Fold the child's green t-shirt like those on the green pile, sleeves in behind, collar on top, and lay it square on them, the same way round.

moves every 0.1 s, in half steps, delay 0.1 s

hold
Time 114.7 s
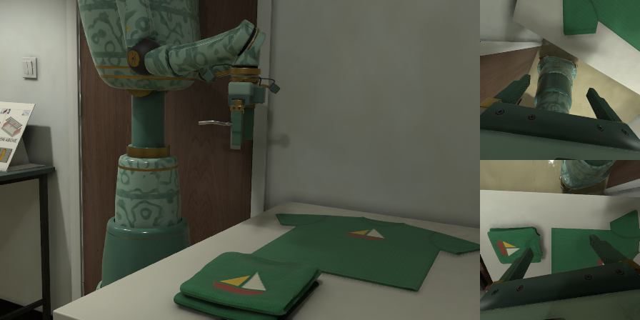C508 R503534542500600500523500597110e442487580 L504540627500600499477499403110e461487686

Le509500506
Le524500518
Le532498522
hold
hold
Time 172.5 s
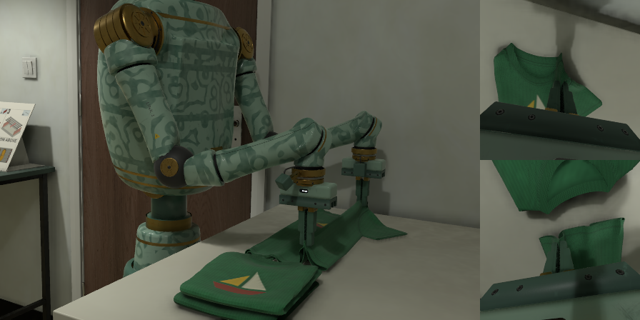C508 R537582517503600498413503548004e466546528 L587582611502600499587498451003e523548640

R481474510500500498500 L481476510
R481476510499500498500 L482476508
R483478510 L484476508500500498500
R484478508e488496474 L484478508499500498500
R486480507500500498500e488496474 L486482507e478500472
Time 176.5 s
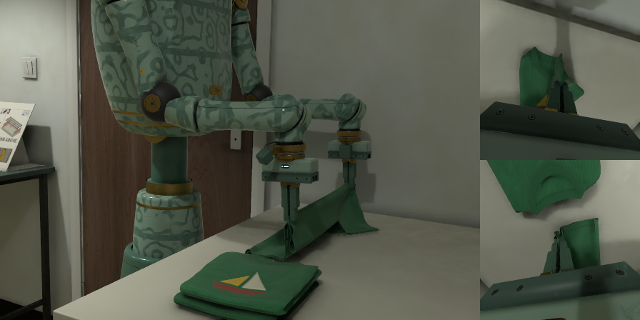C508 R529572521505600496413506548004e457512544 L580572615505600497587494452003e515512653

hold
hold
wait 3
R495492503 L495492503
R490484506 L490484506
R486480507 L486480507
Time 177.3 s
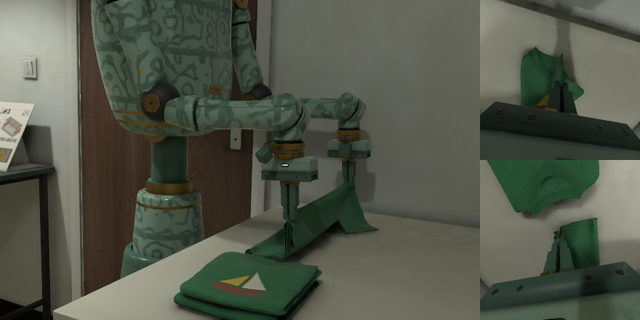C508 R528571522505600496413507548004e456512544 L579571615505600497587494452003e514513653

R484478506501500502500 L484478506501500502500
R482476508 L482476508
R482476508501500502500 L481474510
R479474511 L479474511501500502500
R476472513503500503500 L479474511
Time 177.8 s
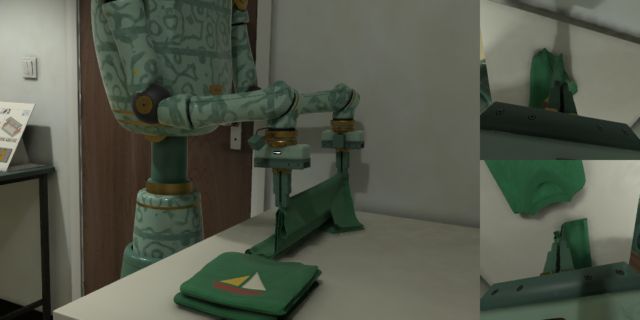C508 R523564524504600497413505548004e451514543 L574564618504600498588496452003e509514654

R476472513 L476472513501502502500
R477474511501500502500e479500483 L476472513501500502500
R474474512501500504500 L476474513503500505500
R474474512503500505500 L474474512
R476474515503500505500 L474474514503500505500
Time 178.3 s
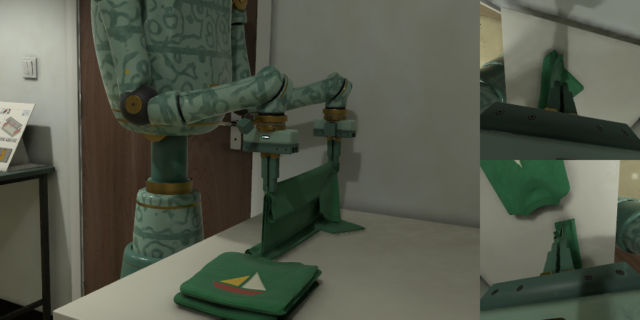C508 R516557528501600499412501548004e446514539 L567556622501600499587498451003e502515652

R476476513503500505500 L474476514503500505500
R476478513503500505500 L476478513503500505500
R476480513 L479480511503500505500e484502482
R477482511501500504500 L479482511503500505500e484502482
R479482511503500505500 L479484511e482500479
